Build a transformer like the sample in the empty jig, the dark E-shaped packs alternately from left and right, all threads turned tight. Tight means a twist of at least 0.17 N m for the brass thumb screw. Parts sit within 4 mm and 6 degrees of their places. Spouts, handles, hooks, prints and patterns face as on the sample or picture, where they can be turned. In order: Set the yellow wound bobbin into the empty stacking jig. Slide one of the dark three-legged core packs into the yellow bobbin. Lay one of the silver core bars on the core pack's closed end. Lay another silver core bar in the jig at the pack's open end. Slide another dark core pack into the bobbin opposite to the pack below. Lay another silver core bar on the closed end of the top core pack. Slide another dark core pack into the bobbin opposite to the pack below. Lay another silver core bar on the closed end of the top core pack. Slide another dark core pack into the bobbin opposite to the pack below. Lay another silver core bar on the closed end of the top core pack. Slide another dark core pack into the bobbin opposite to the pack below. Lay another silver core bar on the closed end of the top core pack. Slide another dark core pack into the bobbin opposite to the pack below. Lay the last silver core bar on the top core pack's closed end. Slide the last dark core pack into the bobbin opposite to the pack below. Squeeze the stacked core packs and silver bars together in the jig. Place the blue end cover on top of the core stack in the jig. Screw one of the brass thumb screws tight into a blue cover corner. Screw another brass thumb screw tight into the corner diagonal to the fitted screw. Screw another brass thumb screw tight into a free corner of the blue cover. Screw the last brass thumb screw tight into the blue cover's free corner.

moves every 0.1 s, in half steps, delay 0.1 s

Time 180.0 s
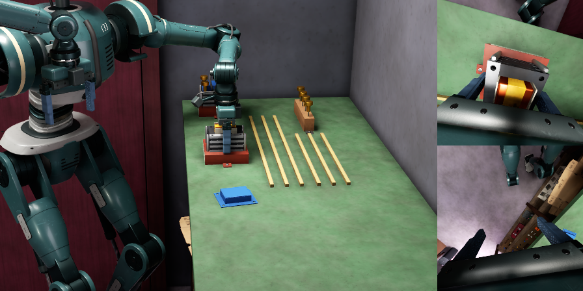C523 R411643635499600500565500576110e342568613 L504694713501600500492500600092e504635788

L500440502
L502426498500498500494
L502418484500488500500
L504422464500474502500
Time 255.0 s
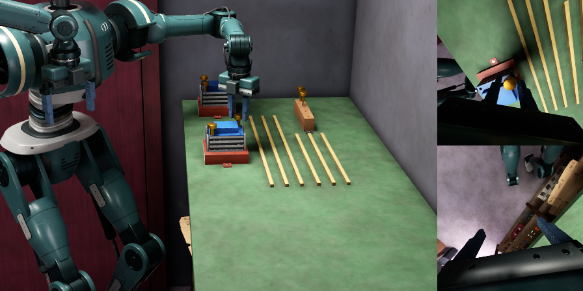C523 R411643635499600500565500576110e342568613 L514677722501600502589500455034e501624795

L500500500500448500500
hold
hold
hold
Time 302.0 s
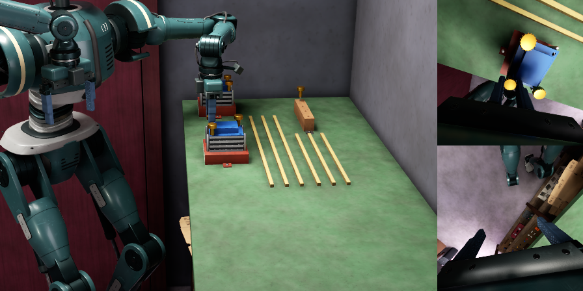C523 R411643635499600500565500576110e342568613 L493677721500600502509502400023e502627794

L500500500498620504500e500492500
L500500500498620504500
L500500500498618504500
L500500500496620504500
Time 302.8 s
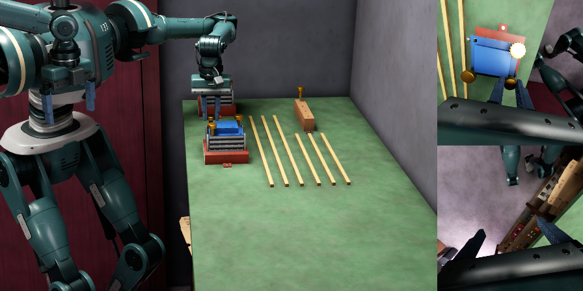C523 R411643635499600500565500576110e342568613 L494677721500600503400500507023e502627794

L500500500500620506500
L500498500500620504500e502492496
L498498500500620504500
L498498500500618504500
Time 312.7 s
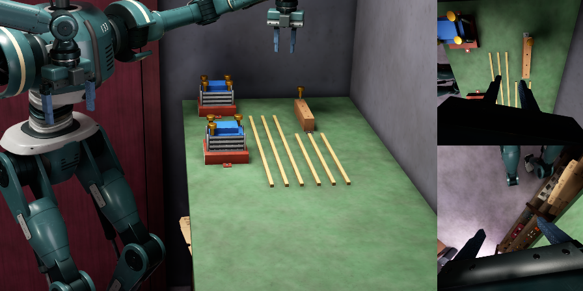C523 R411643635499600500565500576110e342568613 L552644785499600500599501487037e488617812

L565568567502442498500
L553580553502454498500
L539586537502466498500
L520586518502482498500
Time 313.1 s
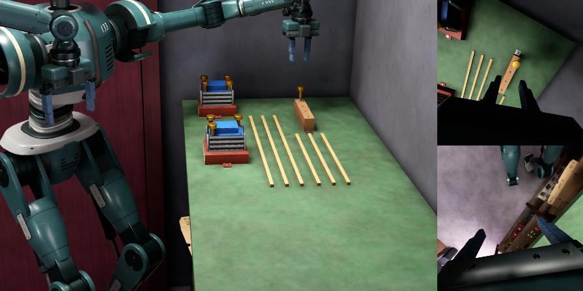C523 R411643635499600500565500576110e342568613 L565657800499600500596501529037e493619807

L508578506
L502560500
L500542498
L500522498
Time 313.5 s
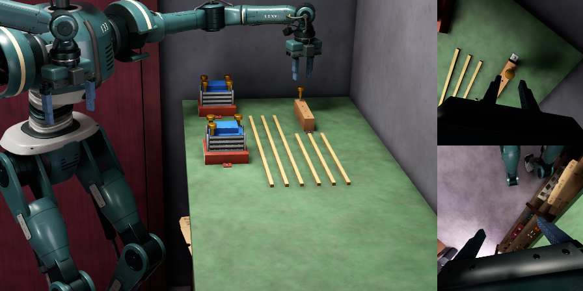C523 R411643635499600500565500576110e342568613 L568673803500600501593500537037e493621807

hold
hold
hold
L498510502498500500500
L498520504
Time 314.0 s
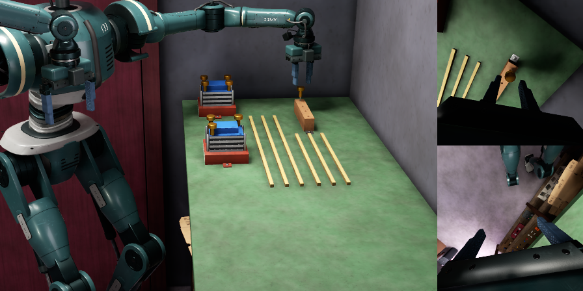C523 R411643635499600500565500576110e342568613 L568676802500600501593500537037e493621807

L498524506
L500520502498500500500
L498518500
L500516498
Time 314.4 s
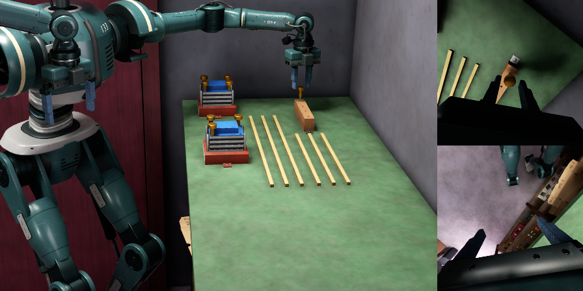C523 R411643635499600500565500576110e342568613 L567680803500600500593500537037e493622807

hold
L500504500500500500474
hold
hold
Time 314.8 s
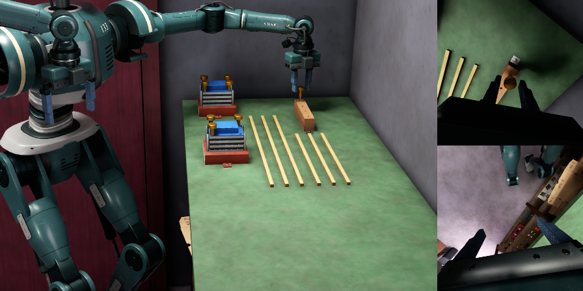C523 R411643635499600500565500576110e342568613 L567682803500600499593500537037e493622807

hold
hold
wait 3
L500496500
L500484500
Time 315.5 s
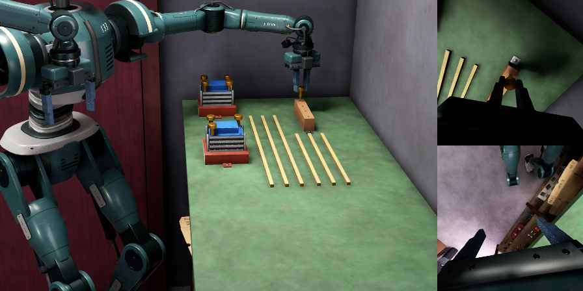C523 R411643635499600500565500576110e342568613 L567682803500600499593500537023e493622807

L500466500
L500446500
L500432500
L500420500e504488498
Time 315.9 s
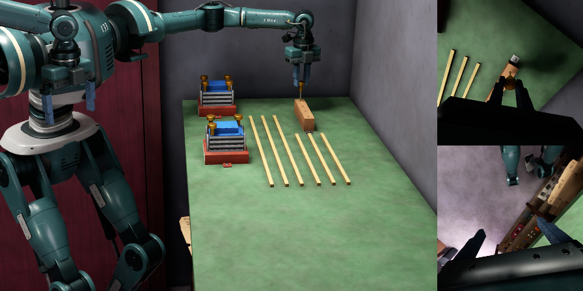C523 R411643635499600500565500576110e342568613 L567676803500600499593500537023e492621808

L498412496e508488492
L492412482500504500500e506488494
L482414466502508500500e502490498
L469416444502512500500
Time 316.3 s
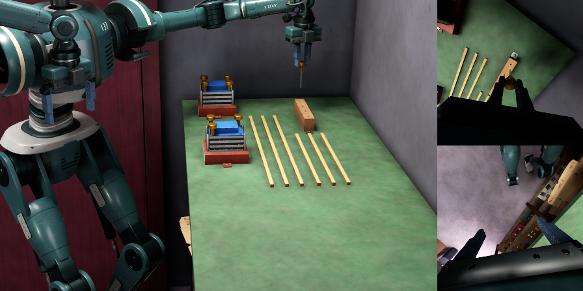C523 R411643635499600500565500576110e342567613 L567658802500600499593500536023e493619807

L461426431500514500500
L465450438500512502500
L473474454498510502500
L479486462498508502500
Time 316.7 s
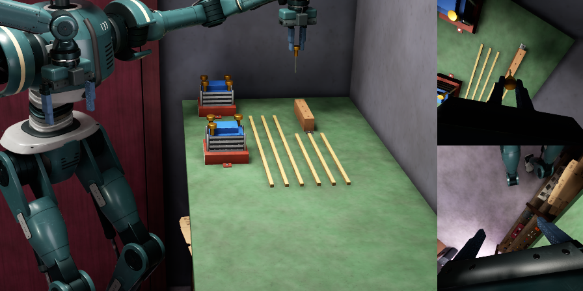C523 R411643635499600500565500576110e342567613 L560643790500600500596499528023e493617807

L482488466500508500500
L482486464500508500500e500498498
L473490450500510500500e500498500
Re500500502 L461494427500516500500e496492502
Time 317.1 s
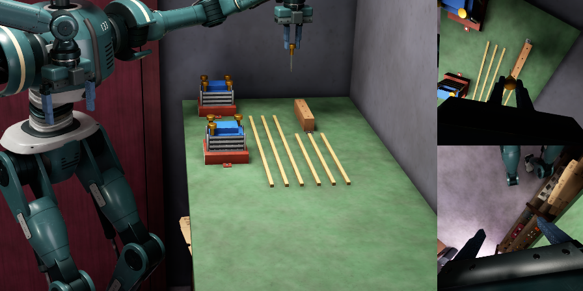C523 R411643635499600500565500576110e342567613 L556640782500600500598500522023e493617807

L451500411500520500500
L443498399498522500500
L443500399500520502500
L447500403500520502500
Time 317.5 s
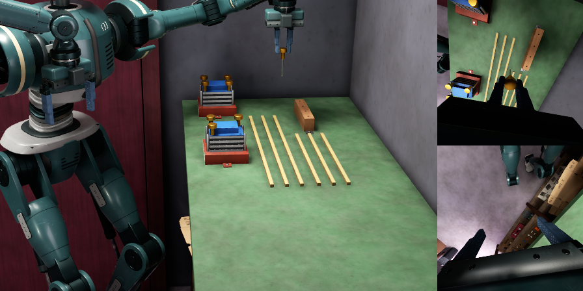C523 R411643635499600500565500576110e342567613 L546639765501600500600499509023e493616807

L447502403498520502500
Re500500502 L447500403498520500500e524492468
L447500405500520500500e527486460
L447498403500522500500
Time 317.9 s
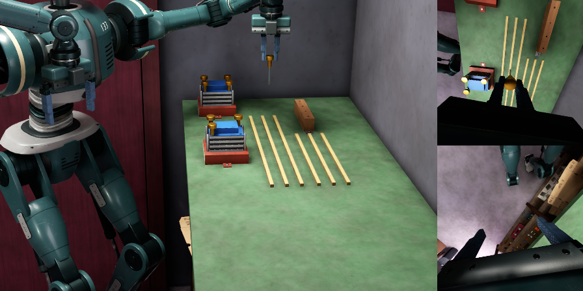C523 R411643635499600500565501576110e342567613 L535640744500600500600500495023e498616801

L447508403500520502500
L449522405498520502500
L451538409498520500500
L453552415500518500500
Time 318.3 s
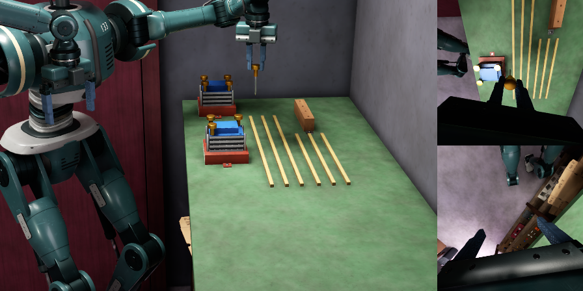C523 R411643635499600500565501576110e342567613 L524641724500600500598500480023e504614790

L459562427500516500500
L469566444498512500500
L482560466498508500500
L492546486
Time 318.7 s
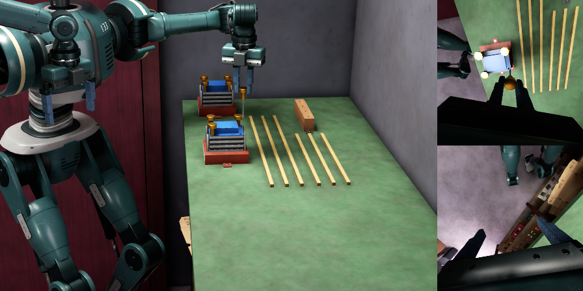C523 R411643635499600500565500576110e342567613 L516654708501600500595499469023e509617780

L498528496
hold
hold
hold
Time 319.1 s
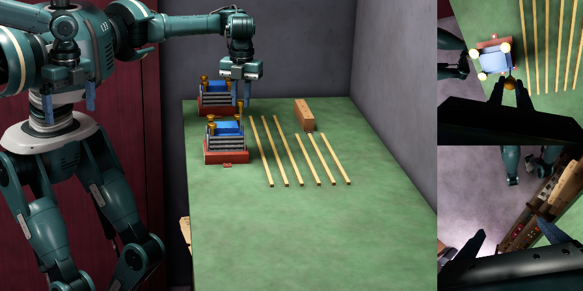C523 R411643635499600500565500576110e342567613 L514661706501600500594500467023e509620780

L500502502
L502506502502500500500
L502508502
L500510500
L500510500
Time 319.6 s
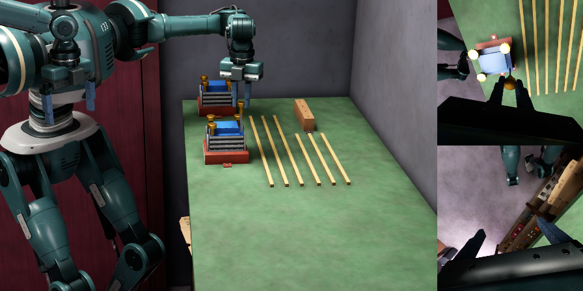C523 R411643635499600500565500576110e342567613 L515662707501600501594500467023e509620780

L500512500
L500512500
L500510500
L500510500
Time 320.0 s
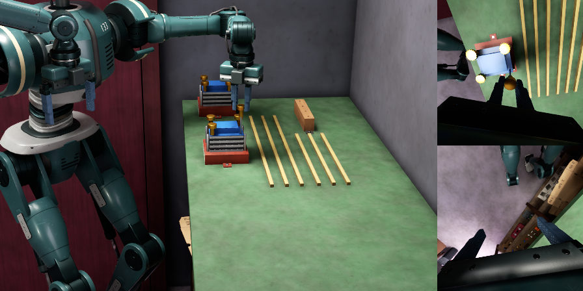C523 R411643635499600500565500576110e342567613 L515664706500600501594500467023e509621780

L500510500
L500512500
L500512500
L500510500
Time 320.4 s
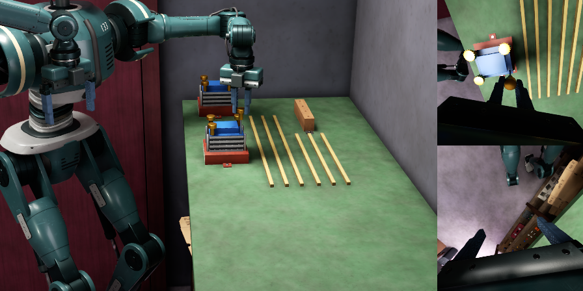C523 R411643635499600500565500576110e342567613 L515667706501600501594500467023e509621780

L500510500
L500510500
L500512500
L500510500
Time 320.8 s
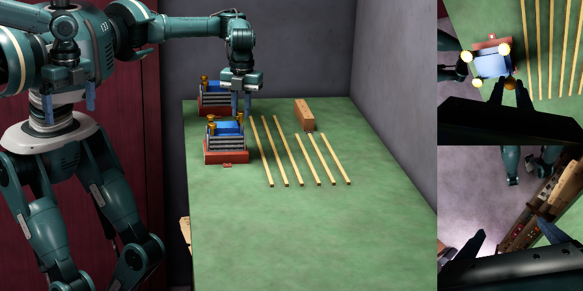C523 R411643635499600500565500576110e342567613 L515669706501600501594500467023e509622780

L498510500
L498512500
L500512500e500498500
L500510500e500498500
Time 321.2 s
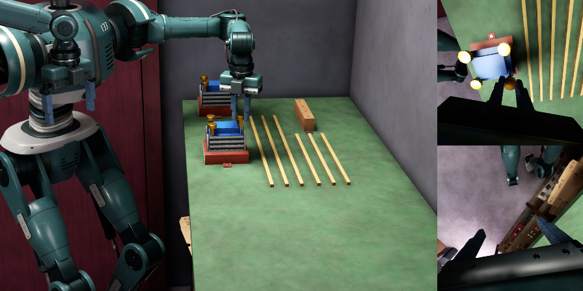C523 R411643635499600500565500576110e342567613 L515671706501600501594500467023e508623780

L500510500e500496500
L500512500e500500500
L500510500
L500510500
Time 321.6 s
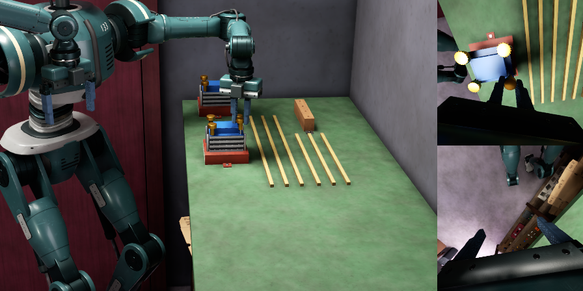C523 R411643635499600500565501576110e342568613 L515674706501600501594500467023e508623781

L500510500
L500508500
L500504500
hold
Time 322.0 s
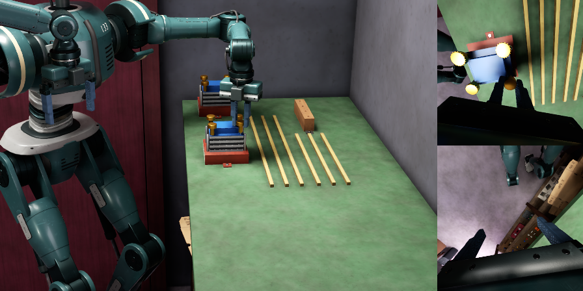C523 R411643635499600500565500576110e342568613 L515676706501600501594500467023e508623781

hold
L500500500500532500500
L500500500500568502500
L500500500500596502500
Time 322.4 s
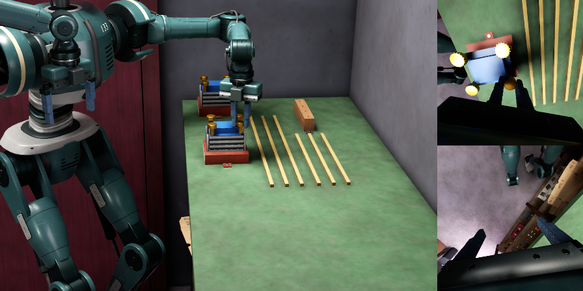C523 R411643635499600500565500576110e342568613 L515676706501600501588500453023e508623781

L500500500500608500500
L500498500500614500500
L502498502500616500500
L502498500500618500500e500492504
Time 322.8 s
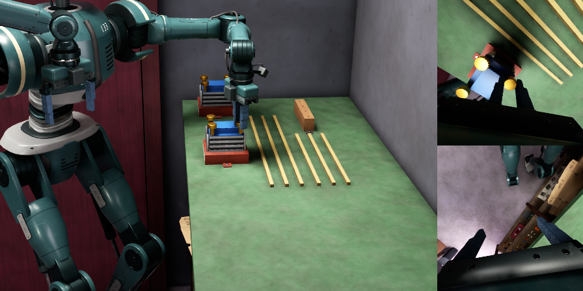C523 R411643635499600500565500576110e342568613 L515677706500600501540501408023e508624781

L502498500500618500500
L502498500500616500500
L502498500500618500500
L502498500500618500500
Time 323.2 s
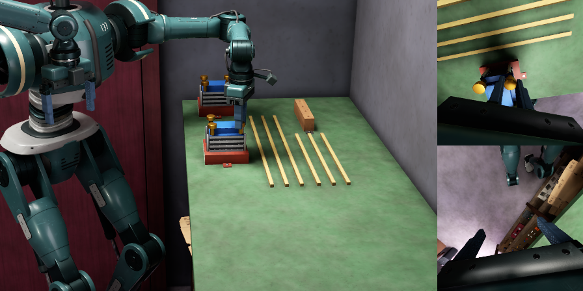C523 R411643635499600500565500576110e342567613 L515677707500600501448501415023e508623781

L502498500500616502500
L502498500500616502500
L500496500500616502500e500494502
L500496500500618502500
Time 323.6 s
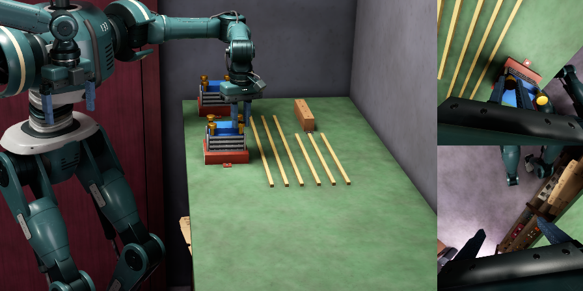C523 R411643635499600500565500576110e342567613 L515677707501600501404501472023e508624781

L500496500500618502500
L500496500500618502500
L500496500500616502500
L500496500500618502500e500494500
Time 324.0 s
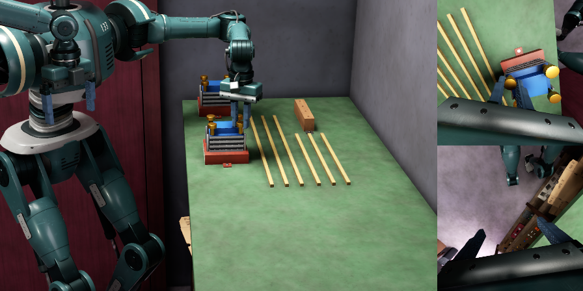C523 R411643635499600500565500576110e342567613 L515677707501600501416500554023e508623781

Re500504498 L500496500502618502500
L500496500502616502500
L500496500502616502500e502494496
L498496500502616502500
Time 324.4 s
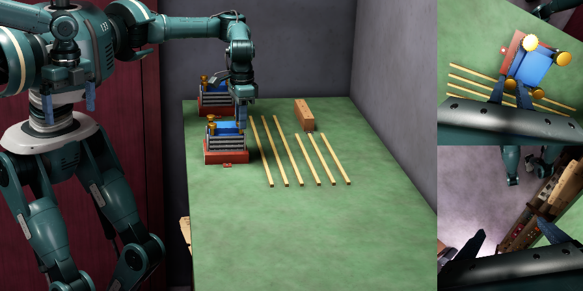C523 R411643635499600500565501576110e342568613 L515677706501600500485500599023e508623781

L498496500502618500500
L500496500502618500500
L500496502502616500500
L500496502502602500500
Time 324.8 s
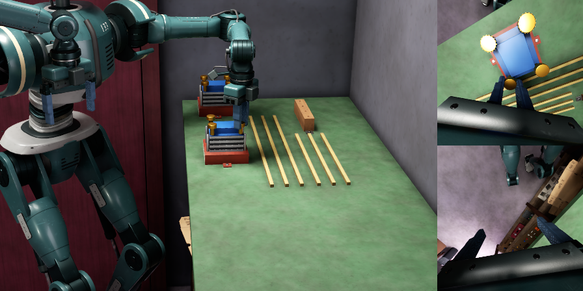C523 R411643635499600500565500576110e342568613 L515677706500600500572500569023e508623781

L500496502502584500511
L500496502502548500500
L500498500502510500500
L500502500500468500500e500496500
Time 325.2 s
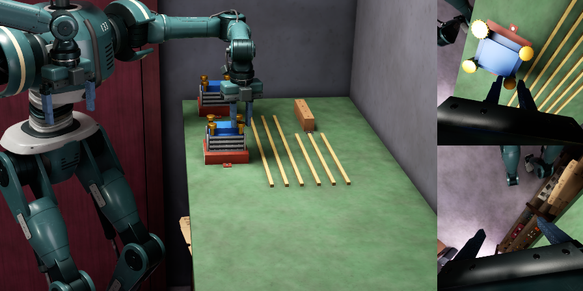C523 R411643635499600500565500576110e342568613 L515676707500600500596500528034e508623781

L498502500500436500500
L498500500500408500500
L500502500500392500500
L500502500500382500500
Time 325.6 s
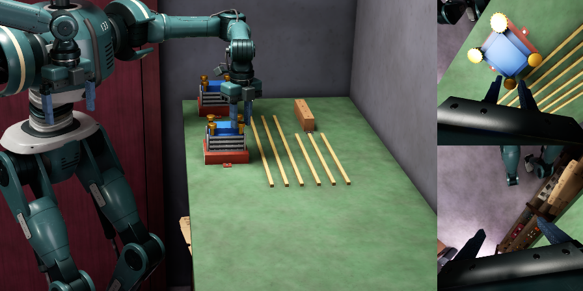C523 R411643635499600500565500576110e342567613 L515676706500600501570499571034e508623781

L500500502500382500500e500498500
L500500500500380500500
L500500500500382500500
L500500500500380500500
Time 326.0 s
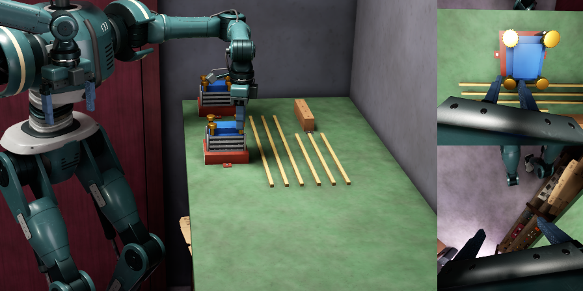C523 R411643635499600500565501576110e342568613 L515676706500600500503500600034e508623781

L500500500500380500500e500496502
L500500500500382500500
L500500500500380500500
L500500500502382500500
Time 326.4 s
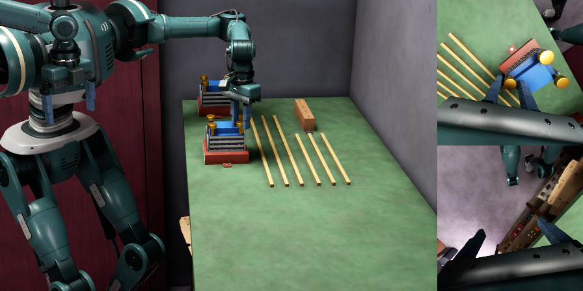C523 R411643635499600500565501576110e342568613 L515676706500600500426500567034e508623781

L500500500502380500500
L500500500500382498500
L500502500500382498500e500496500
L500500500500382500500
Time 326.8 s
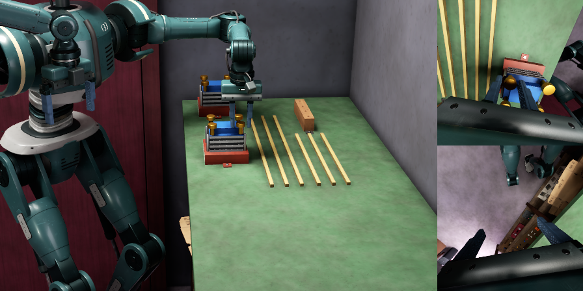C523 R411643635499600500565500576110e342568613 L515676707500600501403501477034e508623781

L500500500500380500500
L500500500500380500500
L500500500500382498500
L500500500500380498500
